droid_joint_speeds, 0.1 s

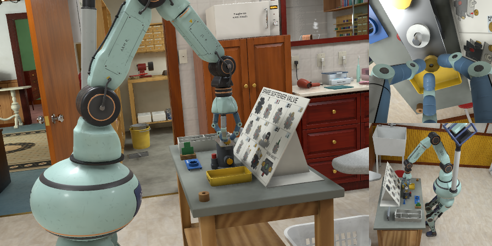R joints -16 18 117 -3 38 70, 393 115 125, 0 0 -100, 63 -78 0, 19, tips 0 -16 146, 22 7 146, -13 5 145. Torso joints 278. Base. Camera 100 -1171 449, 11 97 -19, 99 -13 -9

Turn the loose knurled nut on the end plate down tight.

[0.00, 0.02, 0.00, -0.02, 0.00, -1.55, 0.78, 0.000, -0.009, 0.000, -0.029, -0.003, 0.001, -0.010, 0.017, 0.009, 0.000, 0.000, 0.000, 0.00]
